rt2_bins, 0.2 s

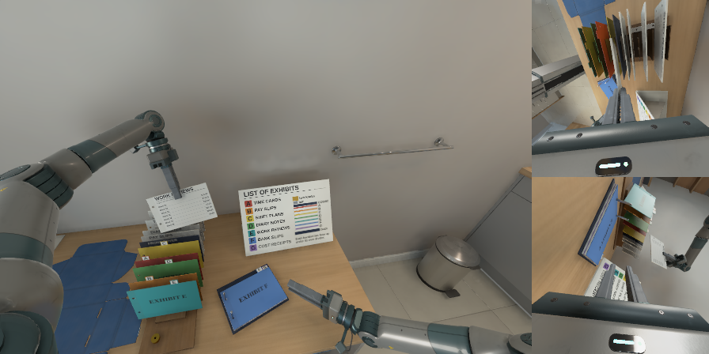R 518 80 105, 20 97 -11, -16 15 98, 24. L 563 532 351, -22 -35 -91, 82 44 -37, 3. Base. Camera 138 34 852, 75 29 -59, 36 -93 0

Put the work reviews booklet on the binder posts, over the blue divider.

0 118 146 159 142 102 131 207 106 95 127 103 141 129 255 128 128 128
